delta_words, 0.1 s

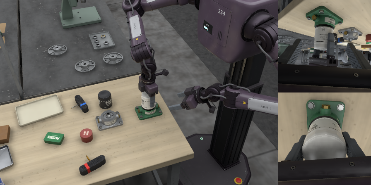R 17 978 1053, -1 100 0, 44 0 -90, 67. L 143 927 985, -71 59 39, -48 0 -88, 88. Base. Camera 1859, -2 66 75, 100 3 0

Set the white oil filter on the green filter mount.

R right 1 tipaway 1 tipright 1 open 15 L right 0 B500500500
